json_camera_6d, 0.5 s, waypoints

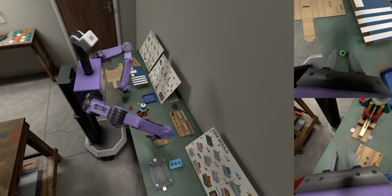R 13 267 1132, -49 25 84, 59 -61 52, 31. L -198 -86 1503, 3 6 100, 99 10 -3, 38. Base. Camera 1171, 4 -63 -78
{"right": {"position": [0.013, 0.267, 1.132], "rotation": [-0.643, -0.750, -0.153, 0.591, -0.613, 0.525], "gripper": 0.031}, "left": {"position": [-0.198, -0.086, 1.503], "rotation": [0.105, -0.993, 0.052, 0.994, 0.104, -0.033], "gripper": 0.038}, "base": [0.000, 0.000, 0.000]}

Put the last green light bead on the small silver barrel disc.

{"right": {"position": [0.013, 0.267, 1.131], "rotation": [-0.643, -0.750, -0.153, 0.590, -0.613, 0.525], "gripper": 0.031}, "left": {"position": [-0.196, -0.084, 1.536], "rotation": [0.108, -0.993, 0.052, 0.994, 0.106, -0.034], "gripper": 0.038}, "base": [0.000, 0.000, 0.000]}
